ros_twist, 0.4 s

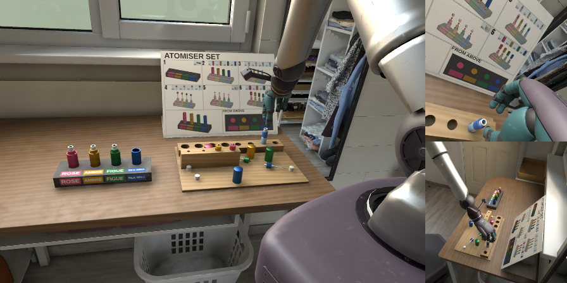R 612 -243 117, 5 -4 -100, 82 -58 6, 30, tips 15 24 124, 24 70 125, 6 69 125, -10 40 66, -22 39 59. Camera -31 339 479, 76 -45 -47, -48 -87 7

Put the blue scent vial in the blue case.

twist: {linear: {x: -0.001, y: 0.002, z: -0.080}, angular: {x: 0.00, y: 0.00, z: 0.02}}
gripper: {position: 0.031}
thumb: {thumb_x: 0.000, thumb_y: 0.000, thumb_z: 0.000}
index: {index_x: 0.000, index_y: 0.000, index_z: 0.000}
middle: {middle_x: 0.000, middle_y: 0.000, middle_z: 0.000}
ring: {ring_x: 0.000, ring_y: 0.000, ring_z: 0.000}
little: {little_x: 0.000, little_y: 0.000, little_z: 0.000}
